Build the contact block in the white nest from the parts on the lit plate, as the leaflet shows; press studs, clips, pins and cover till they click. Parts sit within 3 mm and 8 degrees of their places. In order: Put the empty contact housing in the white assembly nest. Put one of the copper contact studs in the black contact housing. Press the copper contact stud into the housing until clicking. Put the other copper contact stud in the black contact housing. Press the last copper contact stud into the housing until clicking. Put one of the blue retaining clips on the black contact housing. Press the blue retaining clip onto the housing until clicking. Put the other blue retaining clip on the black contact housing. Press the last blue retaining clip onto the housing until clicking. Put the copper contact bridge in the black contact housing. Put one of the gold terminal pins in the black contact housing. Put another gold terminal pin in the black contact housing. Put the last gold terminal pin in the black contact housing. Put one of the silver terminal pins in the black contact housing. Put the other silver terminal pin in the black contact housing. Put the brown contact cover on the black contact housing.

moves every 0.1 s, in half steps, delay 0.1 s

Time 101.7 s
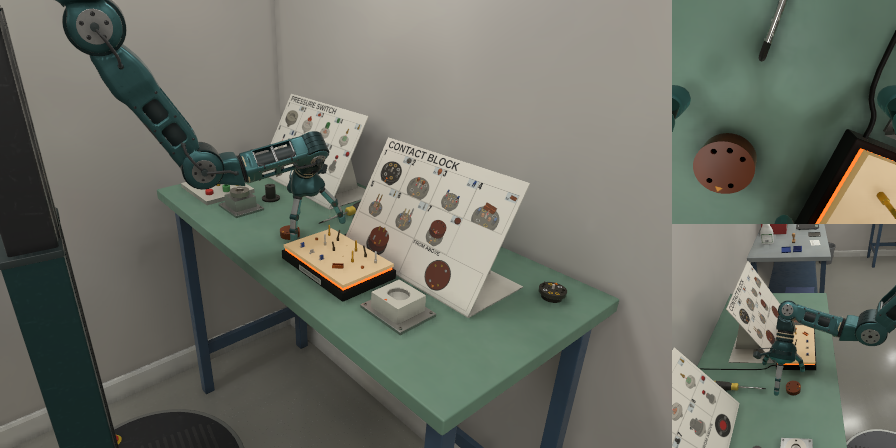C527 R481656568509599505551500414148t500416653i573542653m427542653e423601526

hold
R500492500t500506500i495497500m505497500
R500478500t500512500i490494500m510494500
R500452500i490494500m510494500
R500428500t500509500i491495500m509495500
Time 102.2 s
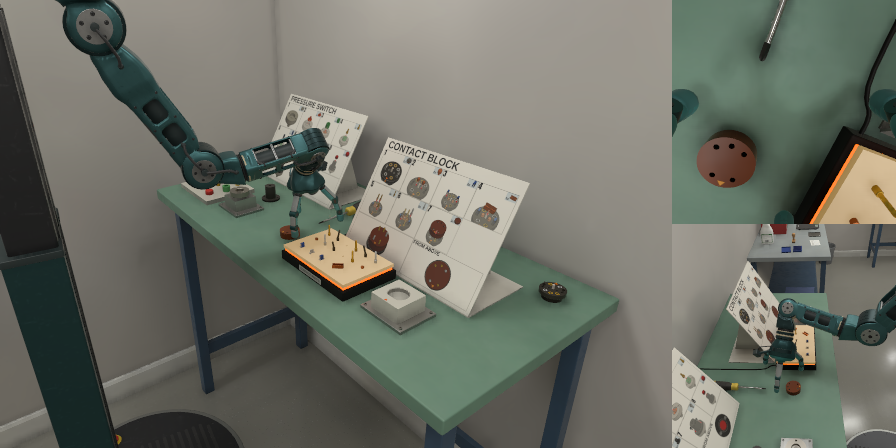C527 R481651568509599505551500414131t500426653i564537653m436537653e423601526

R507424491t500506500i491495500m509495500
R517440476t500505500i491495500m509495500
R523466469502496498500t500505500i491495500m509495500
R521486469507492493500t500507500i491495500m509495500
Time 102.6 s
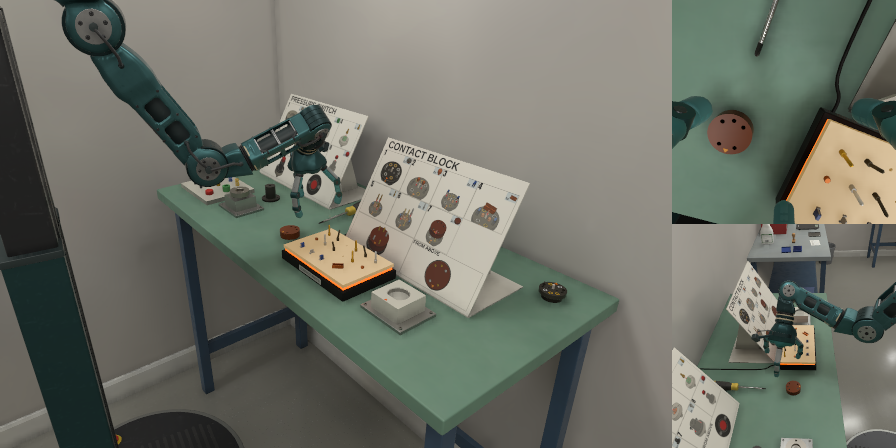C527 R484639564510599506552500414111t500433653i554531653m446531653e427599525

R516496472512486488500t500508500i497498500m503498500
R514498476514480484500t500508500i496498500m504498500
R513498478517478480500i500500499m500500499
R511500477517476476500t500506500i485491498m515491498
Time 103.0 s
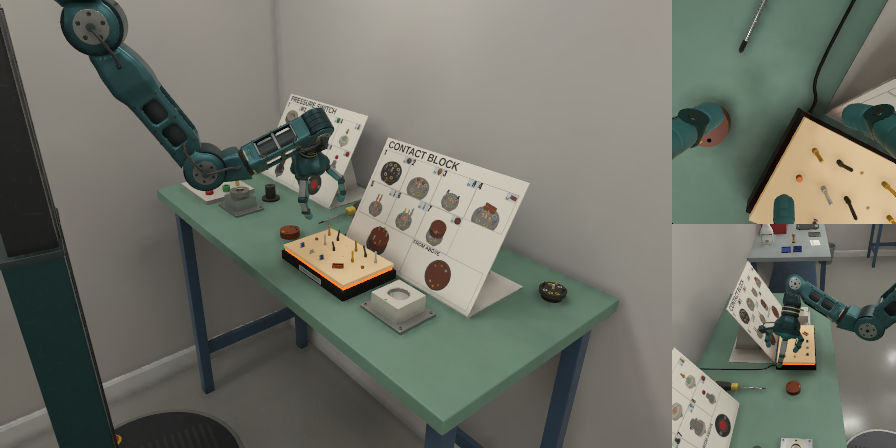C527 R487638559520596519562502422097t500442653i549528653m451528653e425601521

R511500477516476476500t500498500i498499500m502499500
R513500478516478476500t500502499
R513500478514480474500t500501500
R511500477512480471500
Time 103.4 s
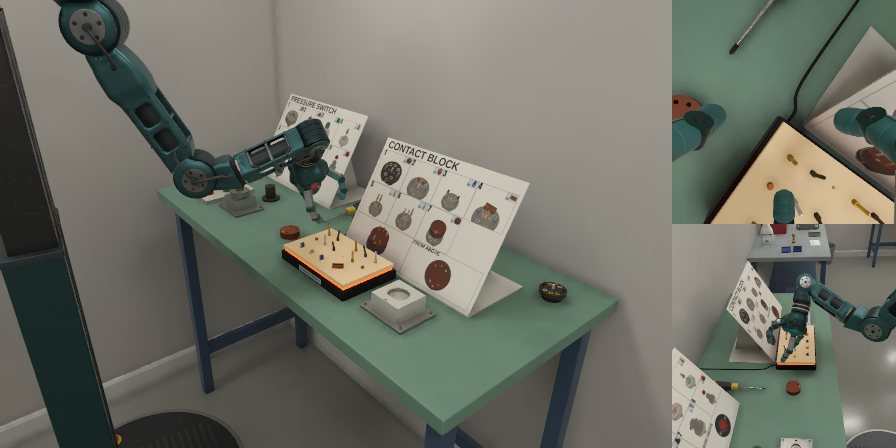C527 R490638554533588533574498433091t500444652i546526653m454526653e421603516

R509500477510480469500
R507498477510482469500
R503500476508482469500
R500500474508482469500
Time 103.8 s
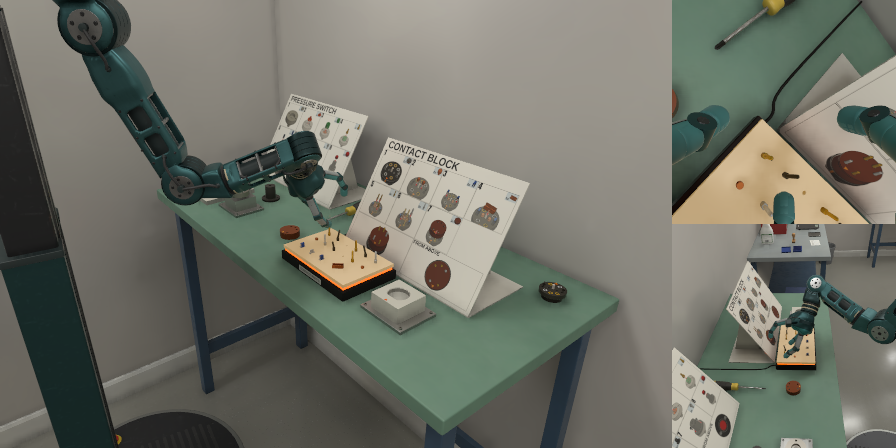C527 R492637550546576545581485444092t500445653i547527653m454527653e416606512

R498498473507484467500
R495498475507486467500
R493498475504488468500
R493498475502490470500
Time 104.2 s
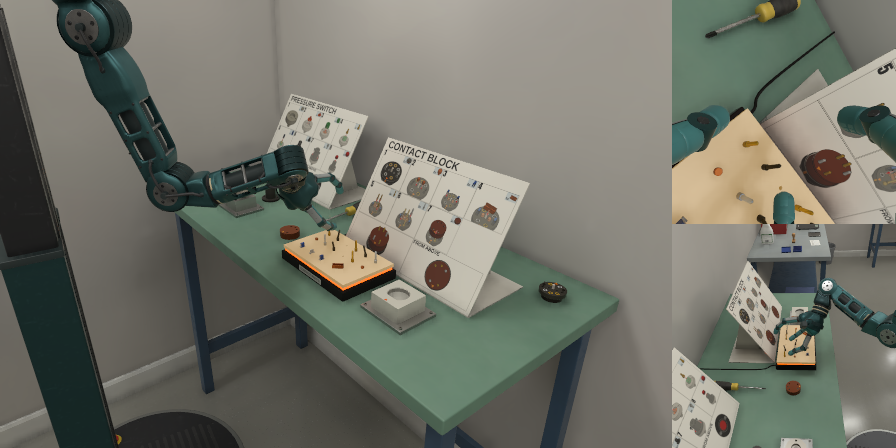C527 R492636545557562554581467452092t500445653i547527653m453527653e409608510

R495498475499494478500
R495498477497500490500
R498498484
R499500492
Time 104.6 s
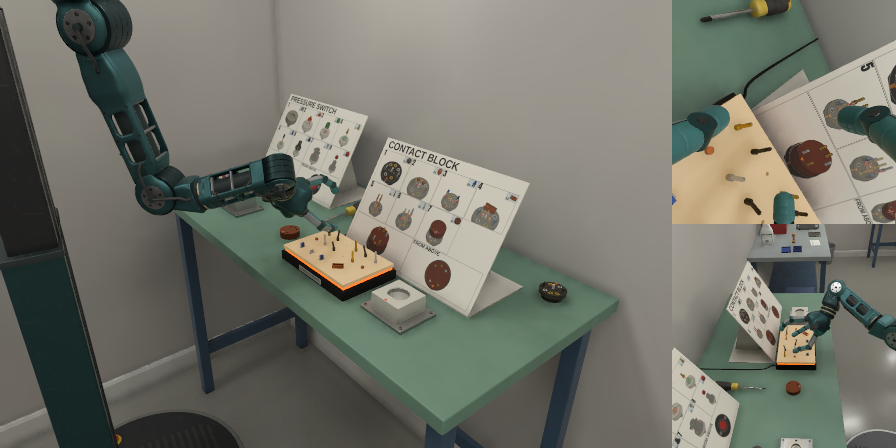C527 R491636540562556555578459453092t500445653i547527653m453527653e405609509

hold
hold
hold
R500500502500500498500 B500500498
B501500492
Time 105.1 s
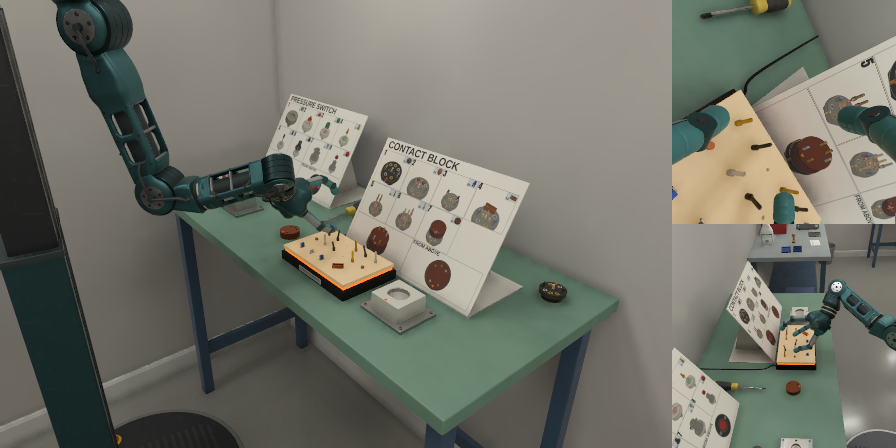C527 R491636540562556555578459453092t500445653i547527653m453527653e405609509

R500500500 B503500484
B504500476
R502500498 B505500468
B506500460
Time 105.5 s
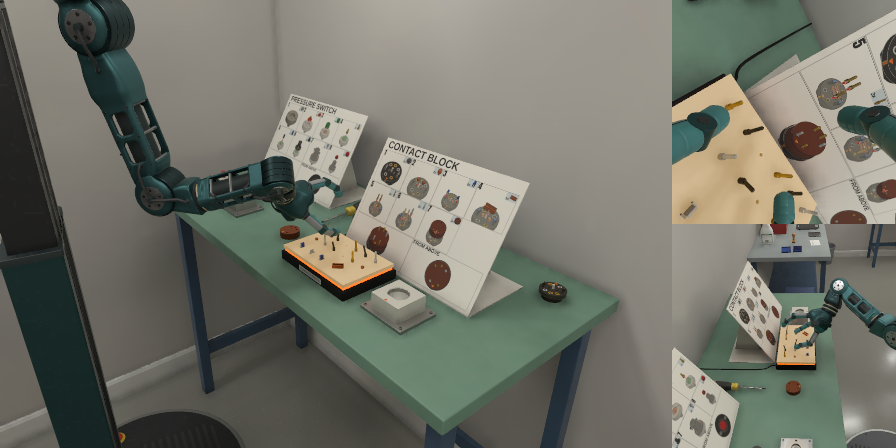C527 R494636532566556551575458448092t500445653i547527653m453527653e406609507

R500500498 B508500453
B509500447
B510499441
B510499435
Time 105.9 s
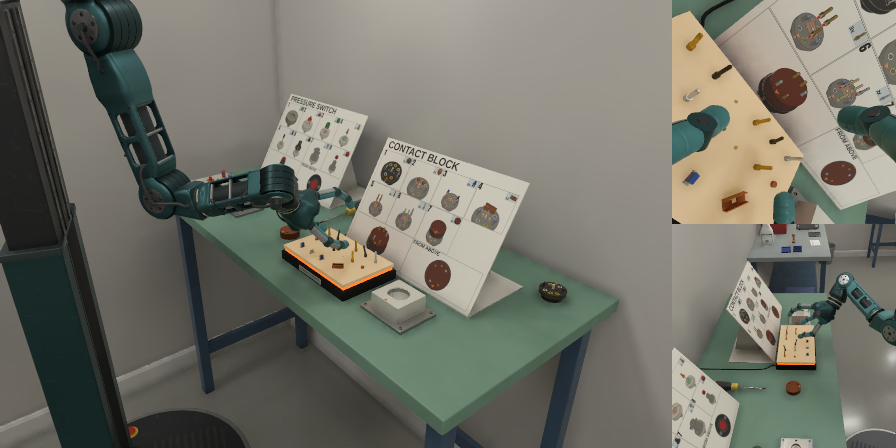C527 R501636514573556540566458438092t500445653i547527653m453527653e410609503

B511499430
R500500498 B512499426
B513499422
B513499419
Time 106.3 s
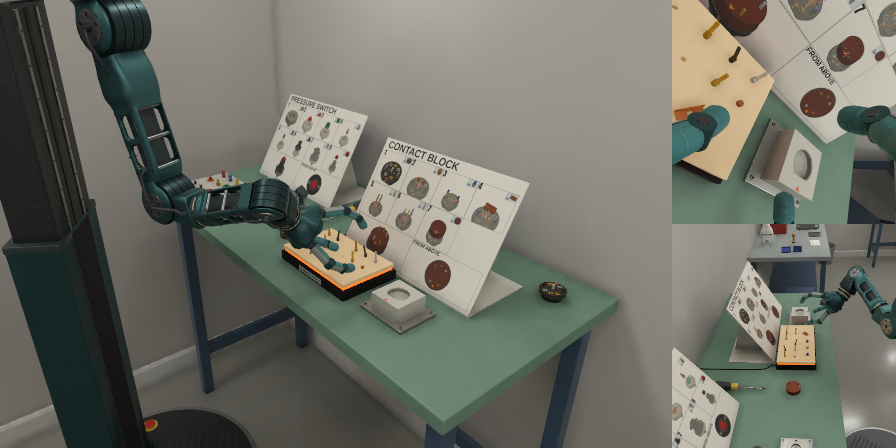C527 R505636487580556524551458425092t500445653i547527653m453527653e414609495

B514499417
B514499415
B514499414
R499500498 B514499414
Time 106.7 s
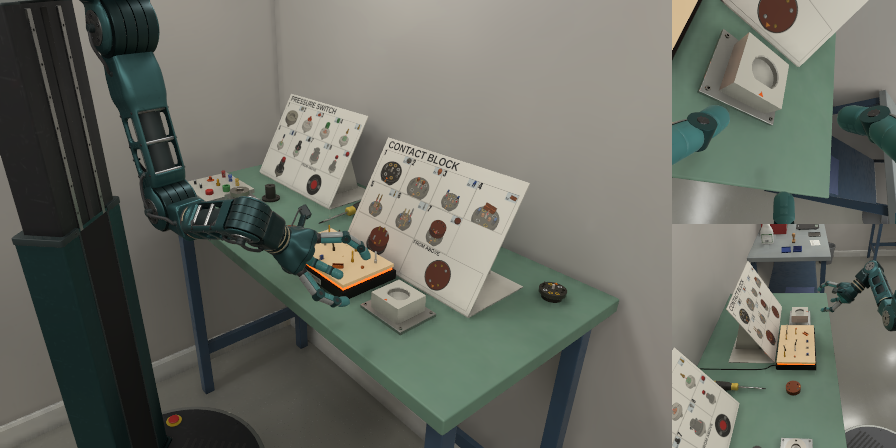C527 R502636456583556503531458415092t500445653i547527653m453527653e416609486

R499500498500502500500 B514499414
B513499415
B513499418
B513499422
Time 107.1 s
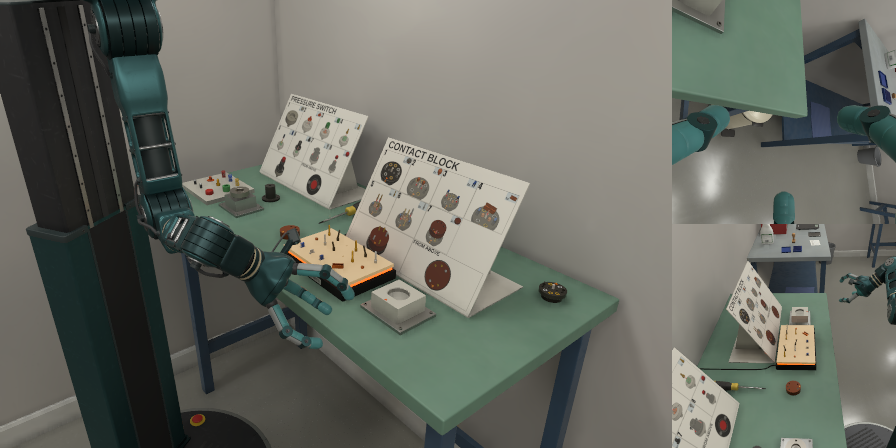C527 R492636426581556482508459409092t500445653i547527653m453527653e416609477

B513499425
B511499429
B510499435
B510499440
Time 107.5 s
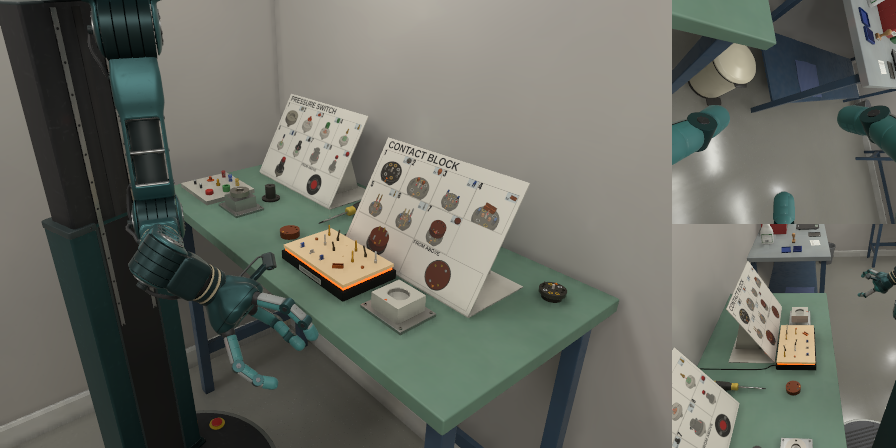C527 R478636403576556465489459410092t500445653i547527653m453527653e414609470

R501498503 B509499446
B508499453
B506499461
B505499467
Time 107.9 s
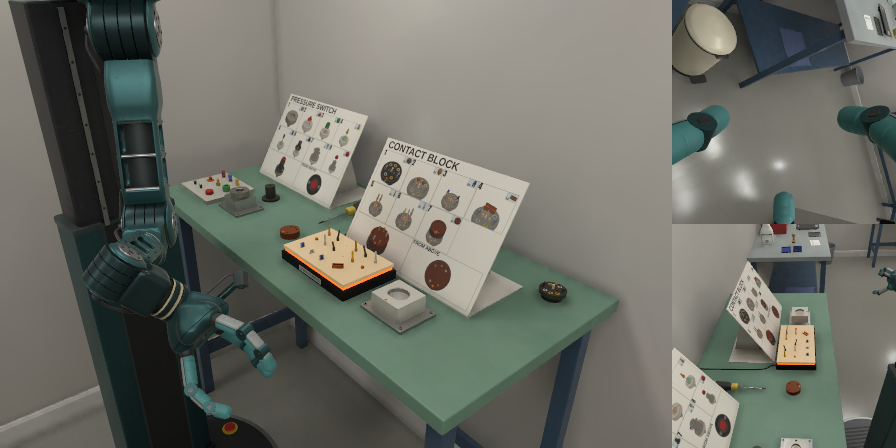C527 R466636390570556455476459412092t500445653i547527653m453527653e412609465

B504499474
R499500502500498500500 B503500483
R502500501 B502500491
B502500499
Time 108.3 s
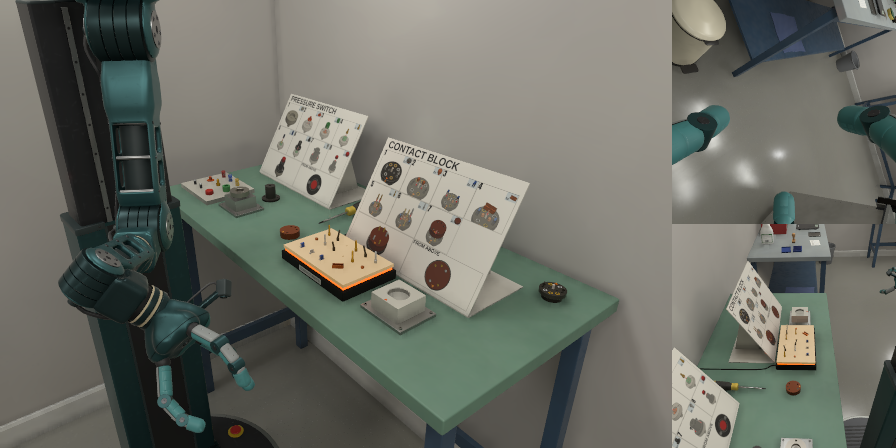C527 R460636385568556452472459413092t500445653i547527653m453527653e411609462

B505500509
B510500520
B516500531
R504502500 B522500541
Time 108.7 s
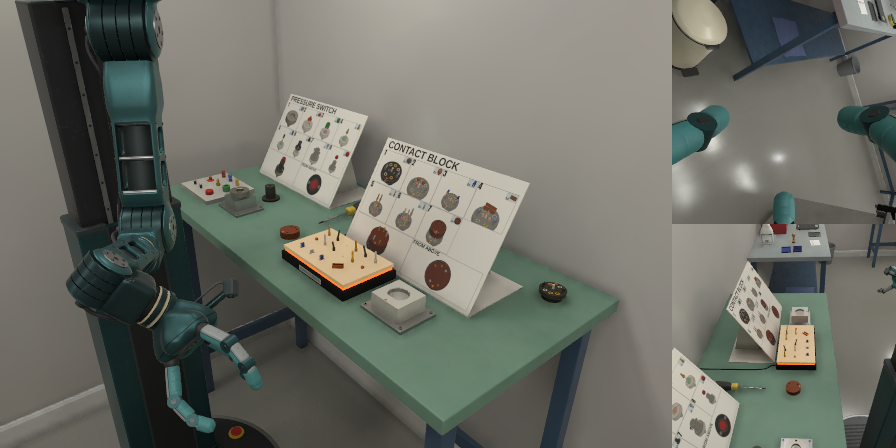C527 R468635386570555455476458412092t500445653i547527653m453527653e415609460

B527501550
B531501559
R504502500 B535502566
B539503573
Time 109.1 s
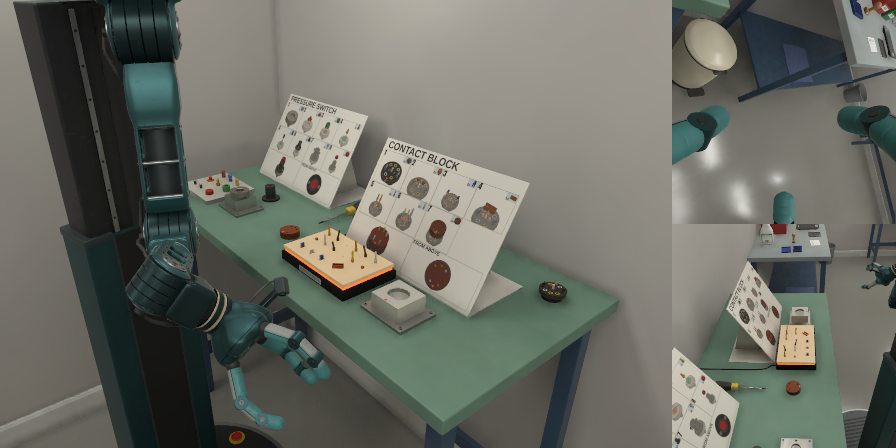C527 R494636390576556466490459410092t500445653i547527653m453527653e430609455

B542503578
B544503581
B545504584
B546504586
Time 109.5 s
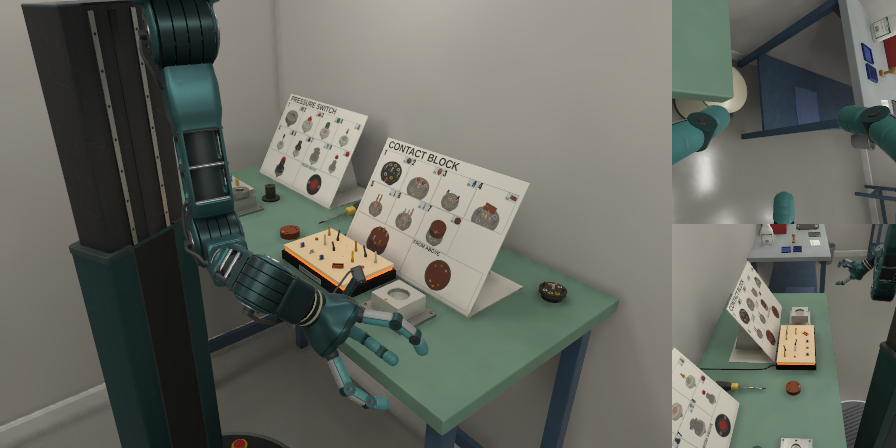C527 R530636403582556485511459410092t500445653i547527653m453527653e452609452

B546504584
R500498503 B546504582
B545504580
B542504576
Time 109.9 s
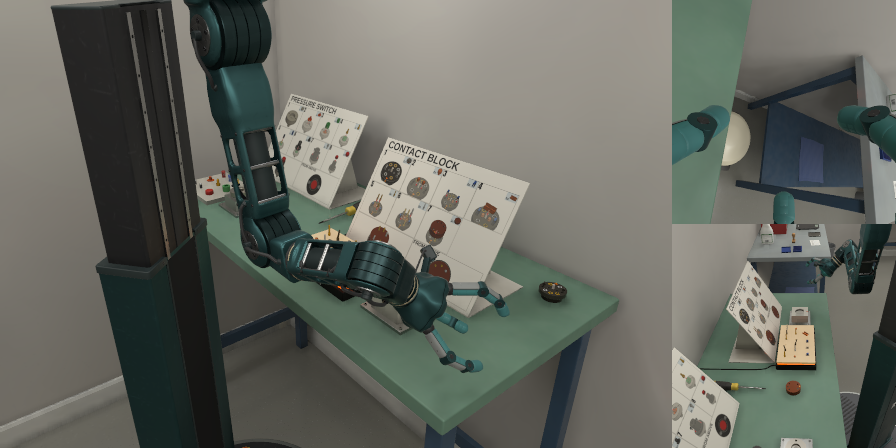C527 R563636425583556505533459415092t500445653i547527653m453527653e476609454

B539503570
B536503562
B533502556
B528502549
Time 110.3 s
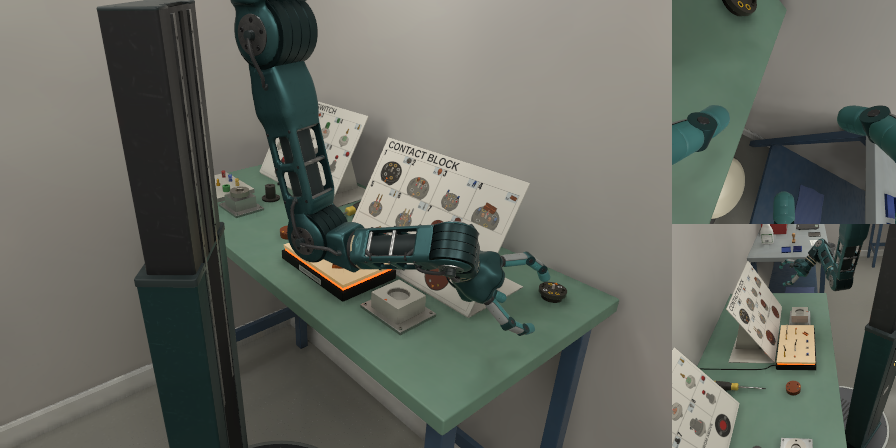C527 R585636448580556521549459423092t500445653i547527653m453527653e494609459

B522502539
R498498499 B517501530
R495498497 B512501519
B506501511
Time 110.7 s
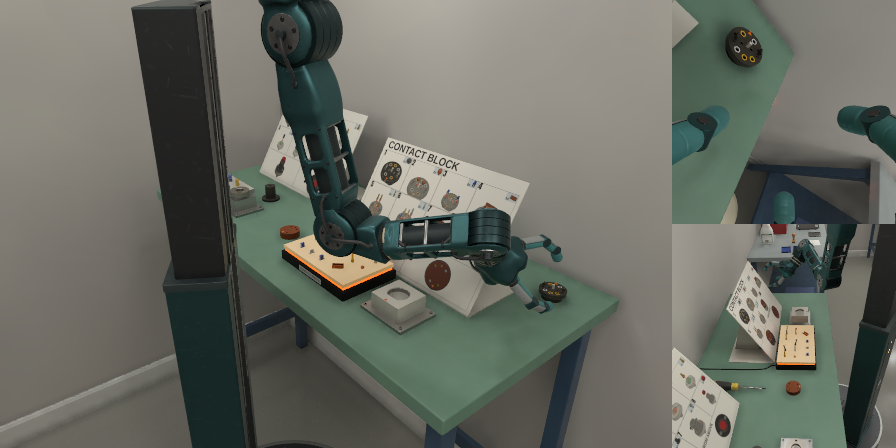C527 R595636461578556528556459428092t500445653i547527653m453527653e503609463

R497498497
hold
hold
hold
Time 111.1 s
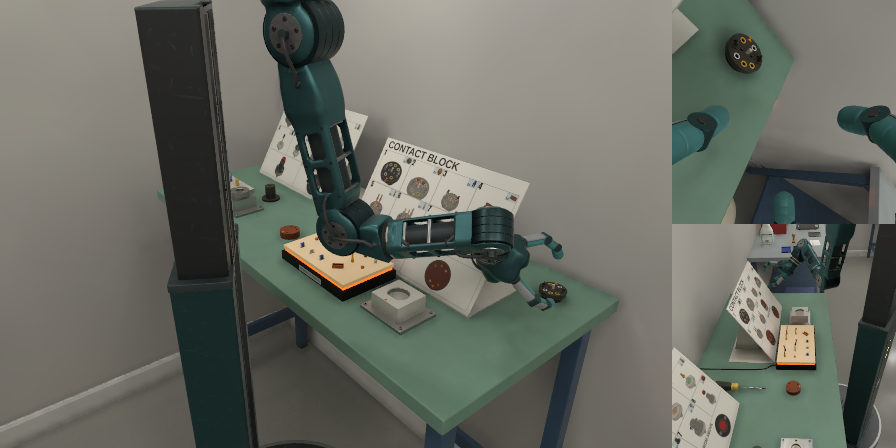C527 R595635461578556529556459428092t500445653i547527653m453527653e503609463

R502502501
hold
hold
hold
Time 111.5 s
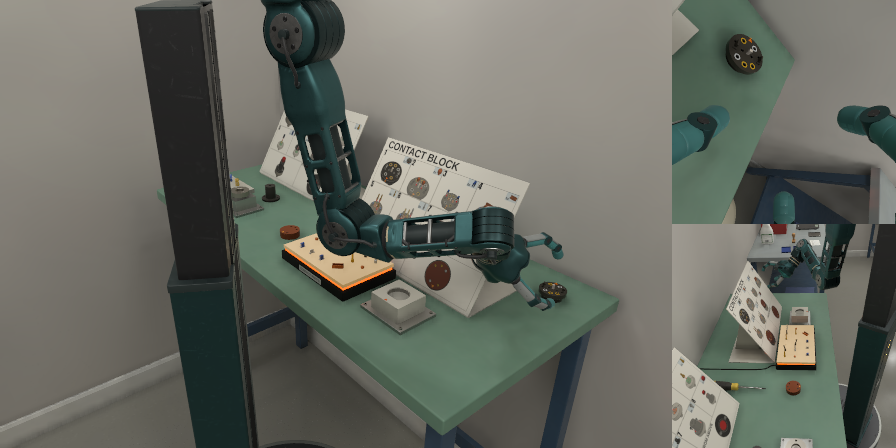C527 R595636461578556529556459429092t500445653i547527653m453527653e503609463

R509502504500498500500t500503500i497499500m503499500 B500500500
R523508509498496502500t500504500i495497500m505497500
R547516516497492505500t500515498i482489497m518489497
R565524522495488507500t500502500i497498500m503498500
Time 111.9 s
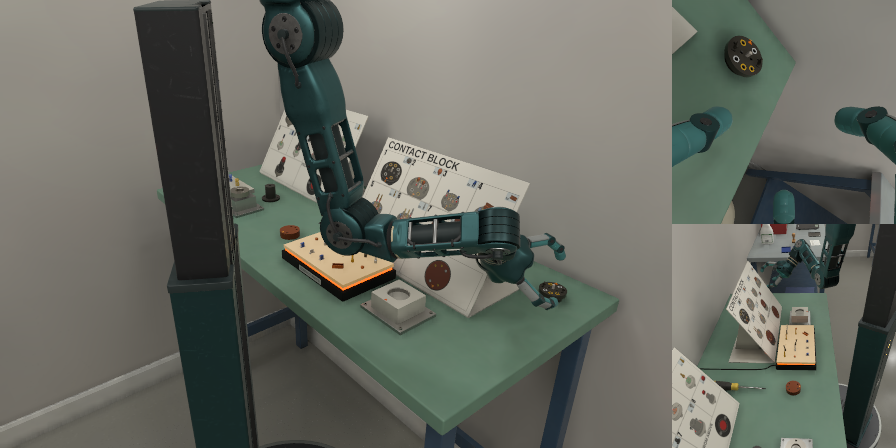C527 R600638463576557531559459431079t500451653i541524652m459524652e508608462

R580528529494484508500i503502500m497502500
R586530534494484508500
R580528543494484508500t500497500
R566524555494482508500
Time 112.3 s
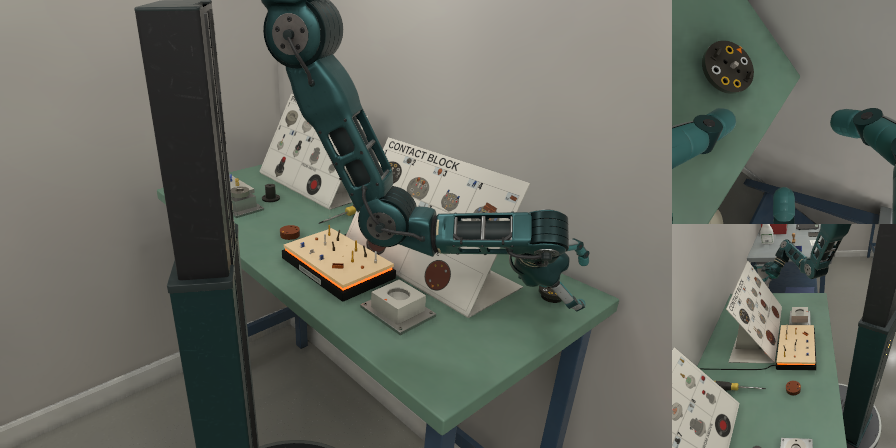C527 R617644470569563537569460440083t500450653i543525652m457525652e526600460

R546516557497484507500
R527508553499488506500
R513504540499492506500
R507502523499494504500
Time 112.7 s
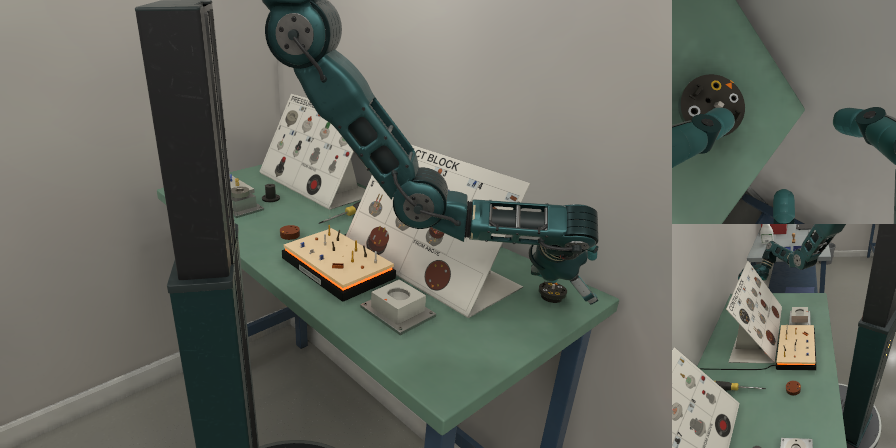C527 R624647482562566542576462447085t500449653i544525652m456525652e537593462

R502500510
hold
R500500500
hold
R498500502
R494502512500496500500
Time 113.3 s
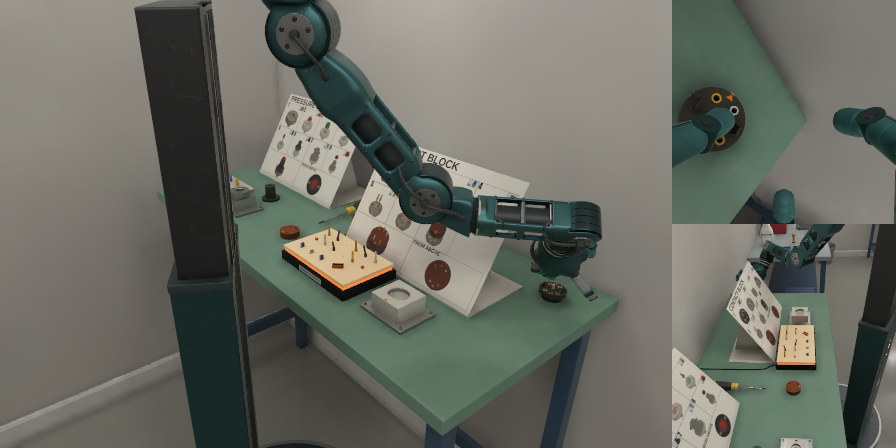C527 R624647483561567543577463449085t500449653i544525652m456525652e539593462

R487506525500492500500
R477516542500488500500
R472528549500486500500
R481538535500488500500
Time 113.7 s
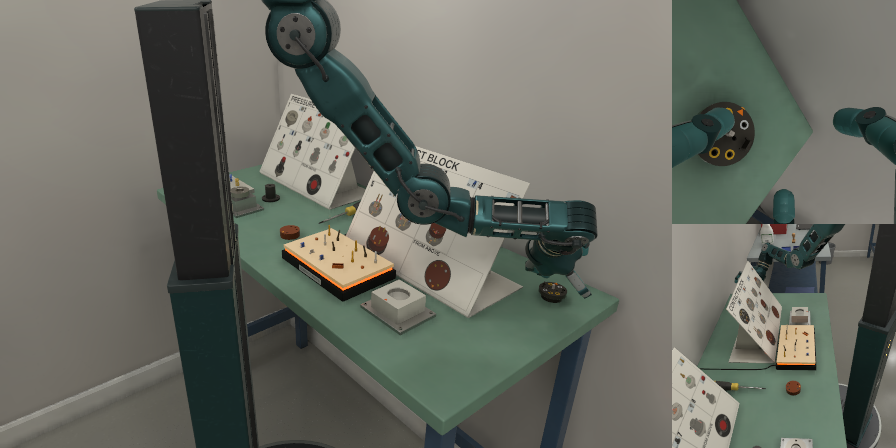C527 R621649489558567547581463454085t500449653i544525652m456525652e537594465

R491540514
R498532502
R502522498
hold
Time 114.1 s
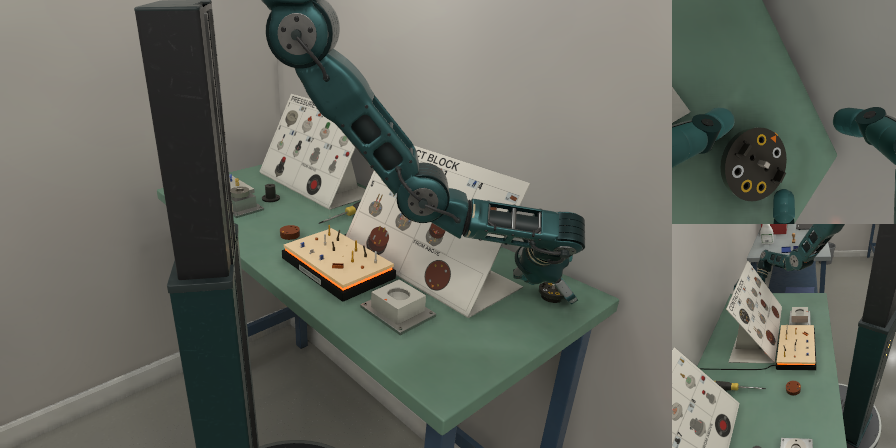C527 R619657493556567549582463457085t500449653i544525652m456525652e539593466

hold
R498500500
hold
hold
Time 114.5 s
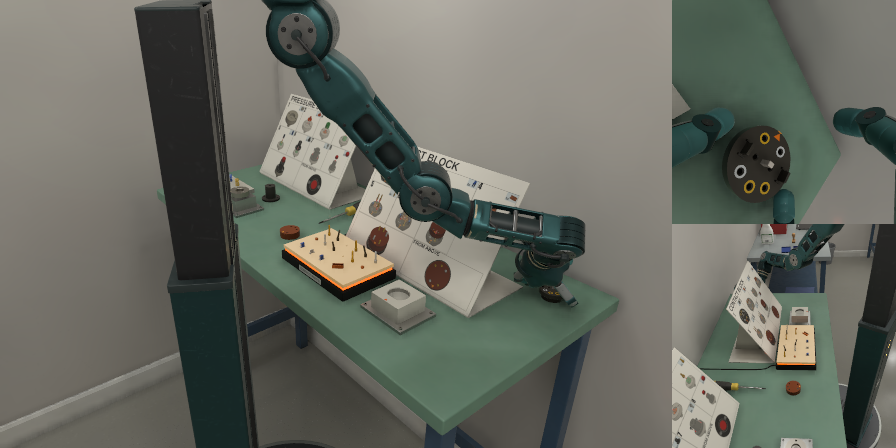C527 R619657493556567549582463457085t500449653i544525652m456525652e539593465

hold
Rt500506500i495497500m505497500
Rt500511500i490494500m510494500
Rt500512500i490494500m510494500
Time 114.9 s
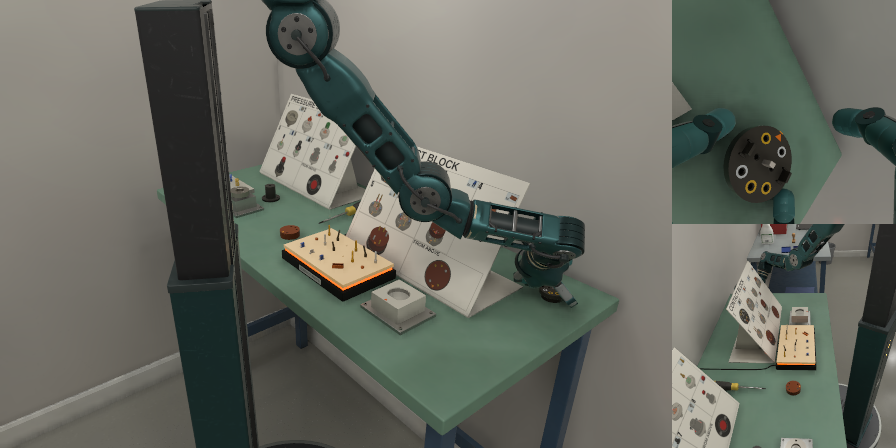C527 R619657493556567549582463457080t500452653i542524652m458524652e539593465

Rt500512500i490494500m510494500
Rt500502499i497499499m503498499
Rt500506498i493496498m509495498
Rt500511496i489493496m516491495
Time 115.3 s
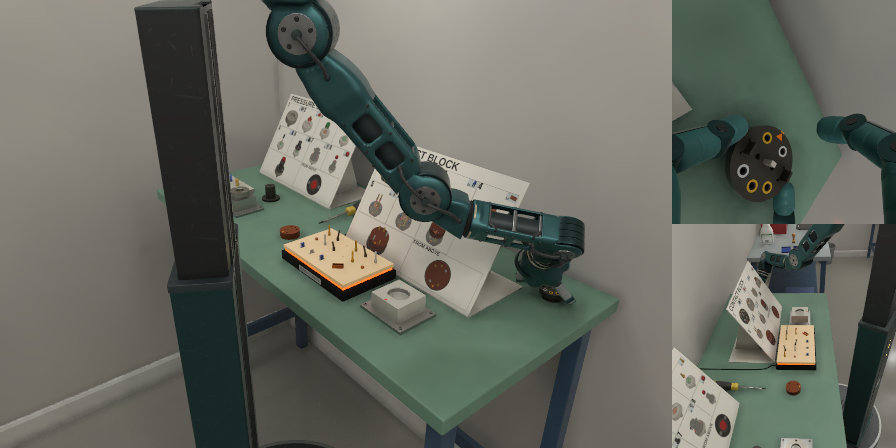C527 R619658493556567549582463457062t500459652i532518652m465520652e539593466

Rt500514497i487493496m517490495
Rt500516496i488493496m519489494
Ri493496498
Ri497498499
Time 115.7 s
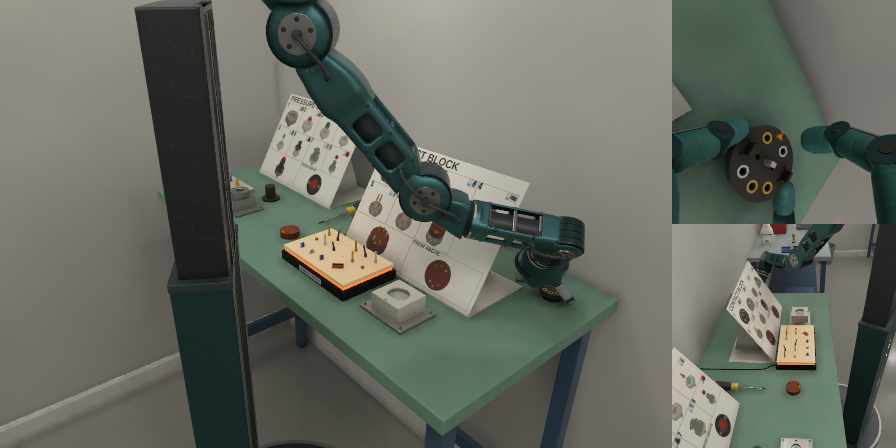C527 R619658493556567549582463457050t500461652i518510647m465520652e539593465

hold
hold
R502488500
R503474495
R515468474498506498500
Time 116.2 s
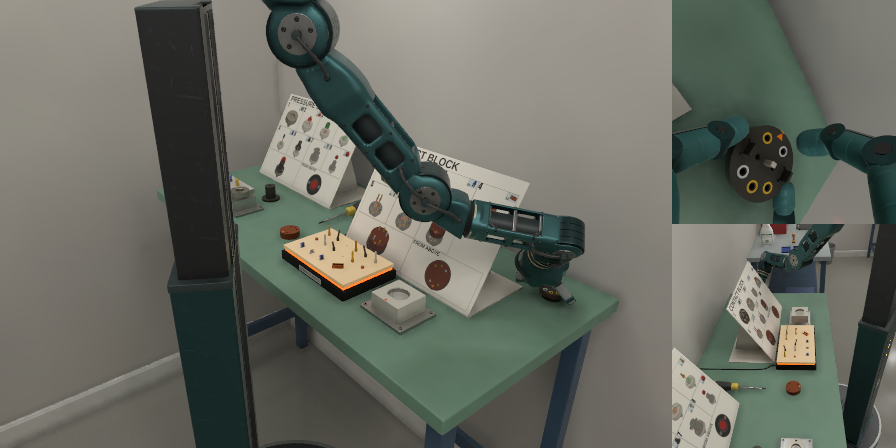C527 R619656492556567549582463457049t500461652i517510647m465520652e538593465

R526470451495514497500
R532476433498524498500
R526486426498532500500
R503490423498536502500
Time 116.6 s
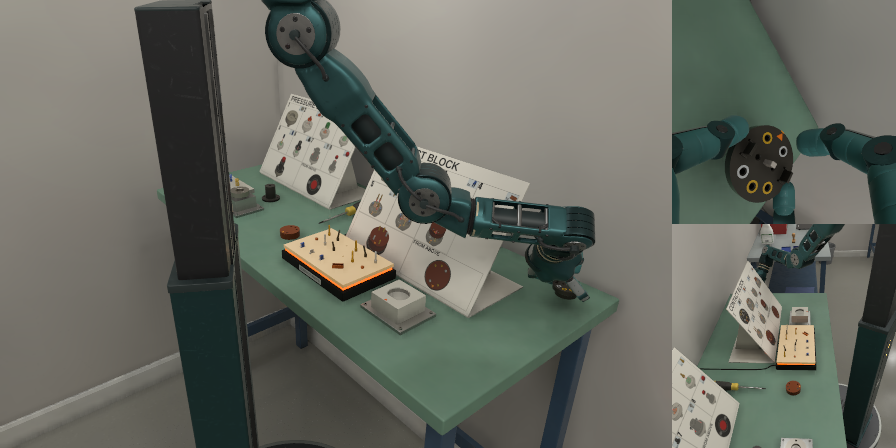C527 R624650481562567540576461448049t500461652i517510647m465520652e538593462

R475492428500536502500
R452494435502536500500
R437496441502536500500
R434498443502536500500
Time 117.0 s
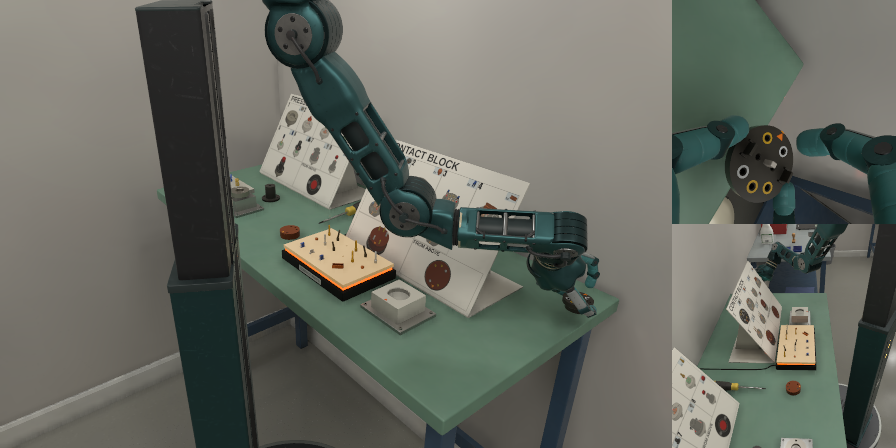C527 R618649466570568523560462429049t500461652i517510647m465520652e524602460

R436498445502534500500
R444498451502532498500
R451498458502528498500
R467498471500520498500
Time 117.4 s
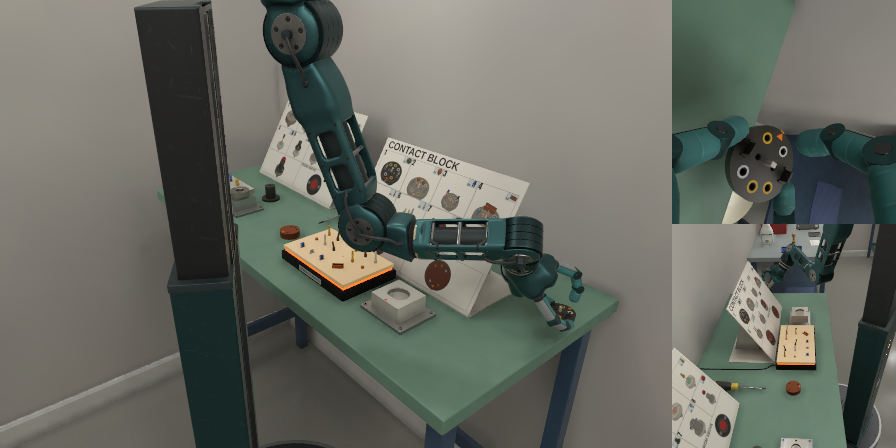C527 R605648454574567506541463417049t500461652i517510647m465520652e508608463

R479498482500512498500
R492500492500506500500
R497502497
hold
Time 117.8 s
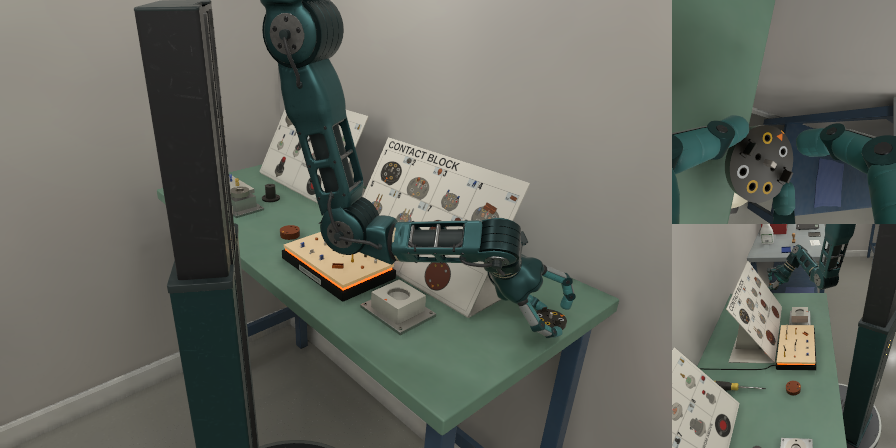C527 R601648451574567500534463413049t500461652i517510647m465520652e505609464

hold
hold
B493500500
B482500499
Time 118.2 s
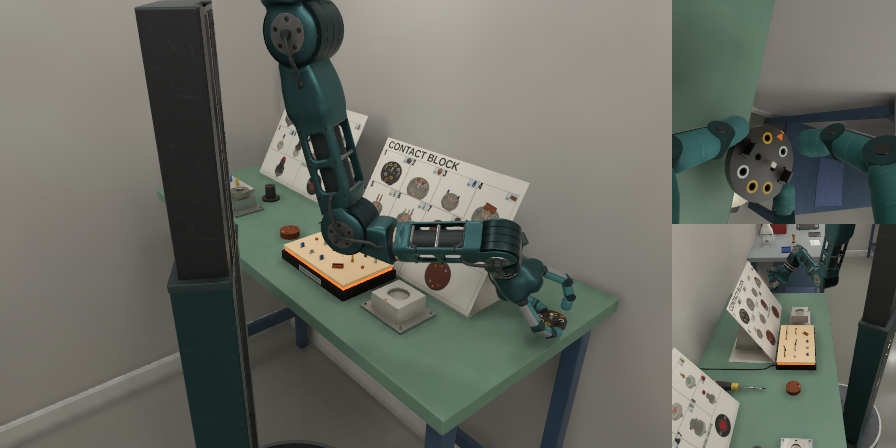C527 R601649450574567500534463413049t500461652i517510647m465520652e504609463

B468500500
B457500500
B447500500
R492494500 B440500499
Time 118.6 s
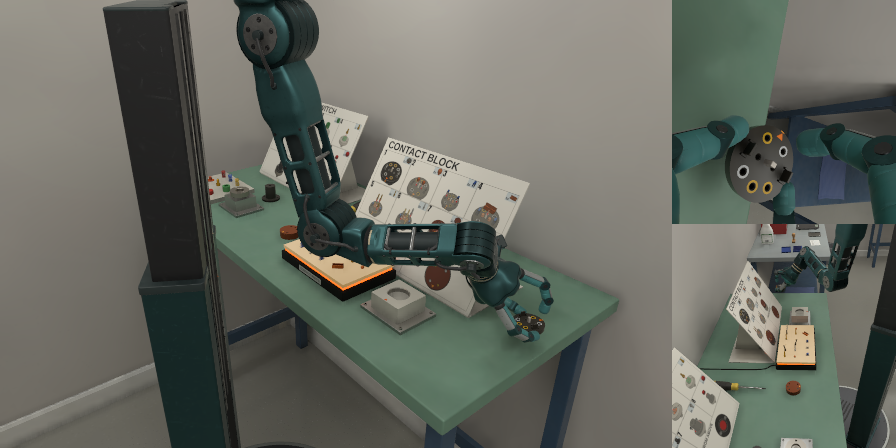C527 R584648448574567500533463413049t500461652i517510647m465520652e488609461

B436500499
B435500499
B437500498
B441500498
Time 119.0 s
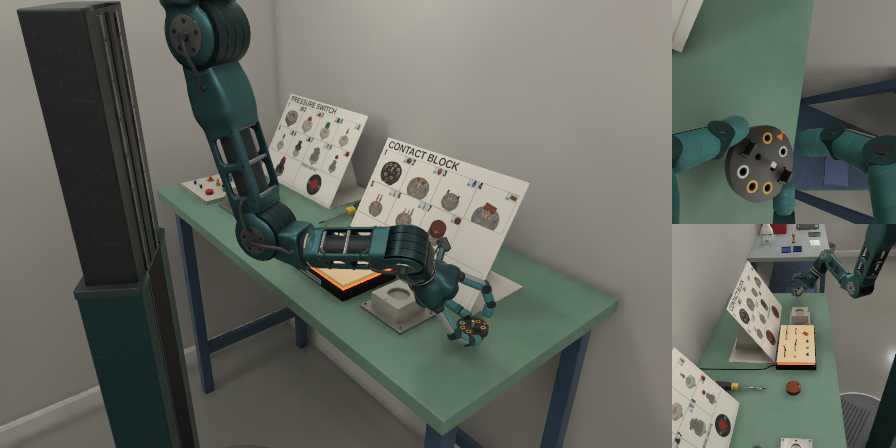C527 R557648444574567500533463413049t500461652i517510647m465520652e461609458

B448500498
B458500499
B470500499
B483500500
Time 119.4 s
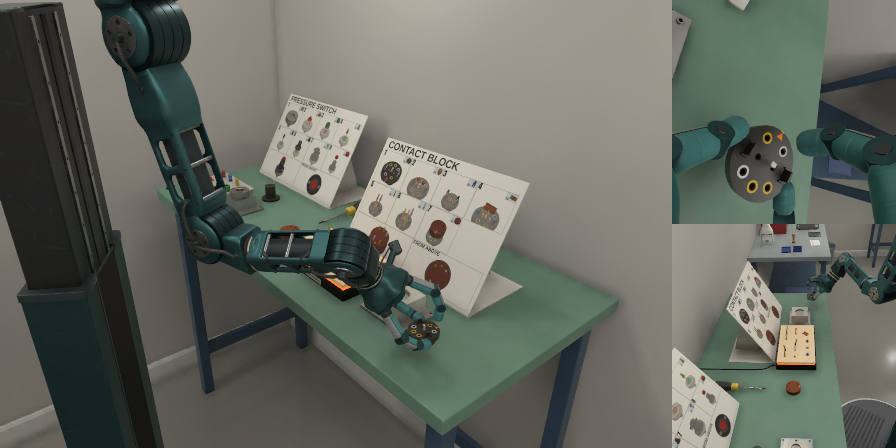C527 R538648441575567500533463413049t500461652i517510647m465520652e442609456

hold
hold
hold
hold
